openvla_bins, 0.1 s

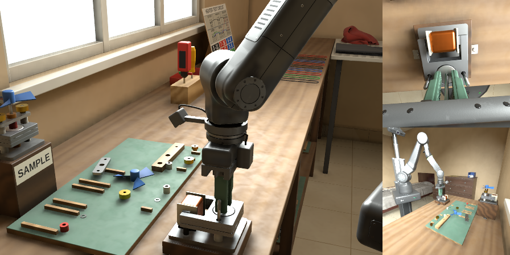R 57 130 729, 0 94 35, 35 -33 88, 18. Base. Camera 466, 0 -94 -35

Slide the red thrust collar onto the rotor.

128 120 125 128 128 128 41 128 128 128
